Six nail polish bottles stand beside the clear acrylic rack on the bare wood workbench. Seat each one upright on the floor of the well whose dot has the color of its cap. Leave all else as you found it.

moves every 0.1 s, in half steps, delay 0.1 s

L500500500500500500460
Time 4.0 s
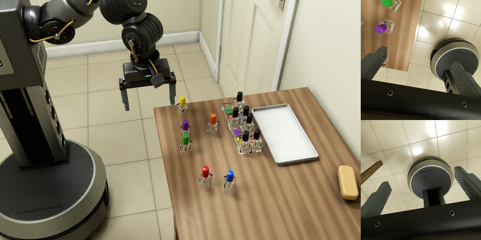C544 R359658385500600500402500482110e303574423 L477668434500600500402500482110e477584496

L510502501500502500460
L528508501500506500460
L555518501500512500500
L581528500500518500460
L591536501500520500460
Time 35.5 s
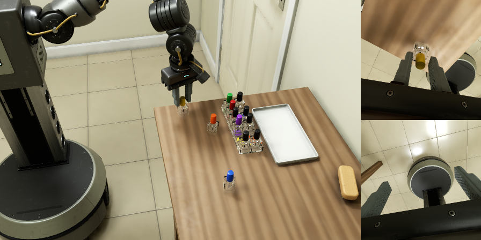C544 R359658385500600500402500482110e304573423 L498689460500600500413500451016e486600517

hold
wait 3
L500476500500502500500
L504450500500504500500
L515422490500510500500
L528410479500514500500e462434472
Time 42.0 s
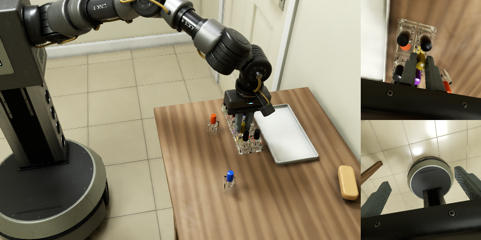C544 R359658385500600500402500482110e304573423 L539688430498600500402498481023e483608466

hold
hold
L500488500
L500472500500500502514
L496454484500504500500
L487442459498510500500
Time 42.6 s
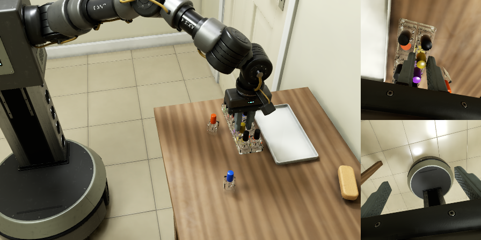C544 R359658385500600500402500482110e304573423 L540685430498600500402498481023e482606465

L477452428494516499500
L471476407492520499500
L469500393492522499500
L471510391492524499500
L471512391492522497500
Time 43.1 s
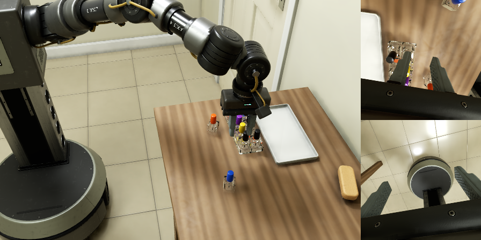C544 R359658385500600500402500482110e304573423 L535678413498600496400498493034e477607456

L469512395492522497500
L473510413492516499500
L480508434494512499500e486528467
L490504463e492512485
L496500484e498502496
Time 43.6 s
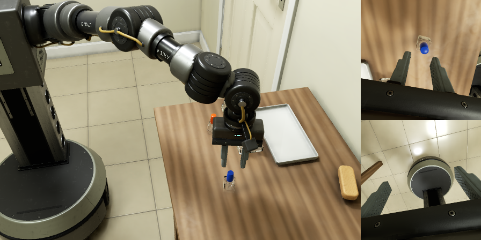C544 R359658385500600500402500482110e304573423 L528681390499600491400500510034e471616442

Le500500502
hold
hold
L498512500
L496524500500502500500
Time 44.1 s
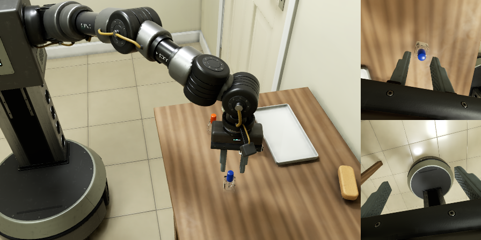C544 R359658385500600500402500482110e304574423 L528681389499599490400500510034e471616442

L496536500
L498538502
L498532502
L498520500
L498508500
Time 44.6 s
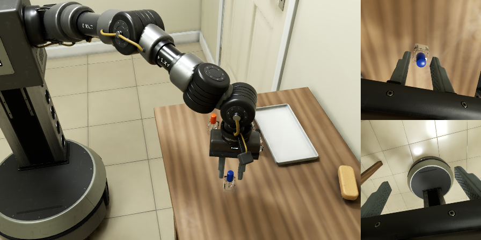C544 R359658385500600500402500482110e304574423 L527689389499600490401500511034e473618443

hold
L500500500
L500500500500500500466
L500500500
hold
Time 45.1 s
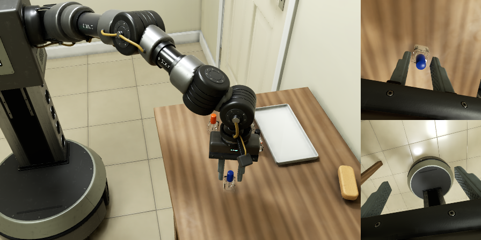C544 R359658385500600500402500482110e304574423 L527689389499600490401500511027e473618443

hold
hold
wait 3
L500472500500498500500
L500444504500496500500
L505414522500492500500
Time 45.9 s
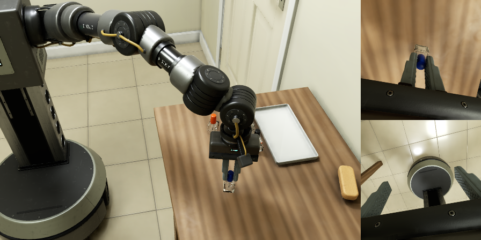C544 R359658385500600500402500482110e304574423 L527687389499599490401500510015e472616443

L509406545500490500500
L517416575500488500500
L522440598500486500500
L526468614500486500500
L528484619502486500500
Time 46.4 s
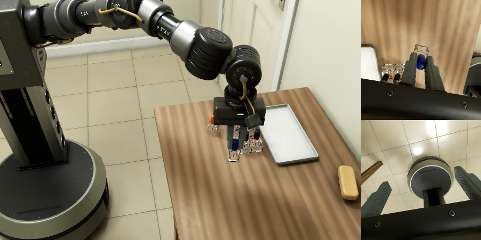C544 R359658385500600500402500482110e304574423 L530670401500599489400500502015e473603452

L529496621502486502500
L528500619502486502500
L528502619500486500500
L528502619502486500500
L528502619502486500500
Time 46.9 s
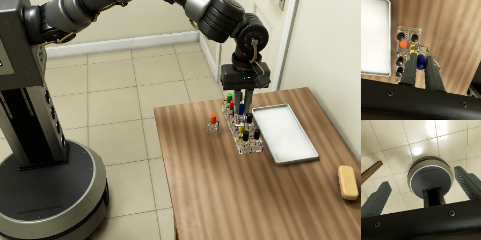C544 R359658385500600500402500482110e304574423 L537668429501599489400500490015e479594475

L526502614502488500500
L521502590500492500500
L514502565
L508500533502498500500
hold
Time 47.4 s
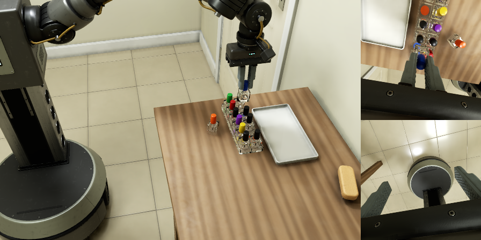C544 R359657385500600500402500482110e304574423 L543669453501599489402499482015e483593492

hold
hold
hold
hold
L500514500
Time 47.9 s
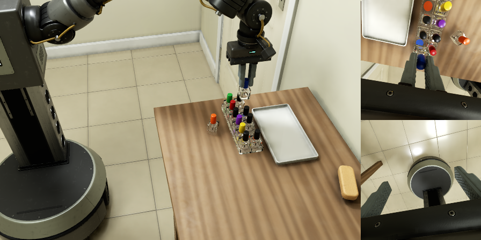C544 R359658385500600500402500482110e304574423 L543669455502600490402500482015e482593493

L500530500
L500544500
L500548500
L500538500
L500526500
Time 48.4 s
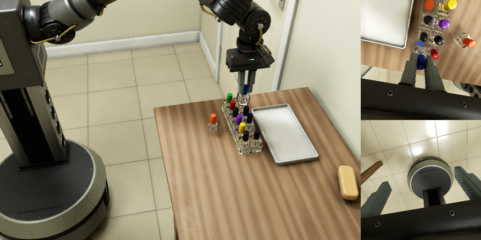C544 R359658385500600500402500482110e304574423 L543676455501600491402500482015e485596494

hold
L498504500
hold
hold
hold
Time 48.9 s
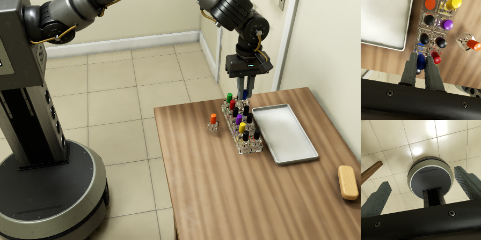C544 R359658385500600500402500482110e304574423 L543679455502600490402500482015e486598495

L500500500
L500504498502498500500
L500508498
L500512500
L498512500
L498512502
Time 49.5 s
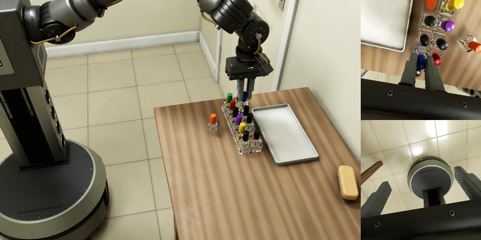C544 R359658385500600500402500482110e304574423 L543682454502600491402500481015e486599495

L500512500
L500512500
L500512500
L498512500
L498512500
